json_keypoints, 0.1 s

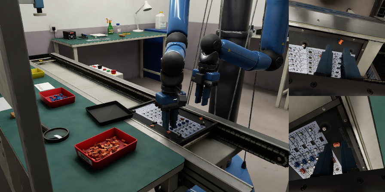R 529 43 814, 0 -1 -100, 92 -40 0, 20. L 347 71 854, 11 -2 -99, 17 99 0, 21. Base. Camera 1154 443 1215, -72 -59 -37, -64 77 0
{"right": {"points": [529.1, 43.8, 934.1, 510.8, 50.5, 814.1, 547.1, 34.6, 814.2]}, "left": {"points": [334.8, 73.8, 973.1, 350.9, 91.4, 853.8, 344.0, 51.5, 853.9]}, "base": [0.0, 0.0, 0.000]}

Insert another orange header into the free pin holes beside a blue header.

{"right": {"points": [530.1, 47.9, 925.8, 512.1, 55.3, 805.8, 548.4, 39.4, 805.9]}, "left": {"points": [335.2, 72.7, 972.6, 351.0, 90.6, 853.3, 344.0, 50.6, 853.2]}}
